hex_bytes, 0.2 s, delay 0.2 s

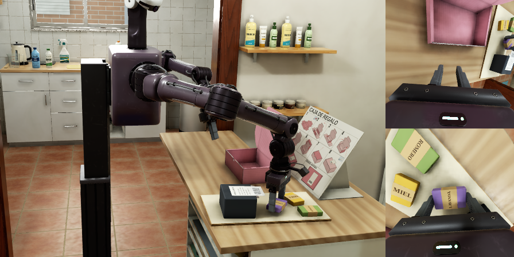R 317 670 1364, 0 100 0, -53 0 -85, 74. L 117 566 1787, 26 89 -37, 17 -42 -89, 31. Base. Camera 1583, 1 29 96, 100 -4 0

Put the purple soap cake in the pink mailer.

7936D87A28498328195BD800800800800800800B7A800800800
